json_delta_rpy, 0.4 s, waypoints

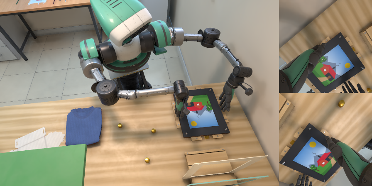R 501 229 90, 13 80 -59, -20 -56 -80, 29, tips 55 104 74, 27 143 97, 5 151 103, -18 145 97, -39 121 88. L 518 348 93, -10 -81 -58, -24 -55 80, 26, tips 56 -104 74, 27 -141 100, 4 -150 105, -17 -143 100, -40 -122 87. Base. Camera 859 -146 922, -55 14 -82, 33 94 -6

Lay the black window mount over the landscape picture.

{"right": {"position": {"x": -0.7, "y": -8.2, "z": 4.0}, "rotation": {"roll": 1.0, "pitch": -0.2, "yaw": -0.1}, "grip": 0.31, "thumb": {"thumb_x": -0.5, "thumb_y": 0.3, "thumb_z": 0.1}, "index": {"index_x": -0.1, "index_y": 0.0, "index_z": 0.0}, "middle": {"middle_x": -0.9, "middle_y": 4.3, "middle_z": -7.2}, "ring": {"ring_x": 0.1, "ring_y": 0.0, "ring_z": 0.1}, "little": {"little_x": -0.5, "little_y": 2.6, "little_z": -3.8}}, "left": {"position": {"x": 3.3, "y": 9.4, "z": 4.0}, "rotation": {"roll": -1.9, "pitch": 0.7, "yaw": -0.2}, "grip": 0.30, "thumb": {"thumb_x": 0.6, "thumb_y": 0.7, "thumb_z": 0.7}, "index": {"index_x": 0.0, "index_y": -2.0, "index_z": -3.0}, "middle": {"middle_x": -0.2, "middle_y": -4.9, "middle_z": -5.5}, "ring": {"ring_x": -0.2, "ring_y": -2.9, "ring_z": -4.0}, "little": {"little_x": -0.2, "little_y": -2.1, "little_z": -3.3}}, "base": {"forward": 0.2, "left": 0.1, "turn_left": 0.0}}
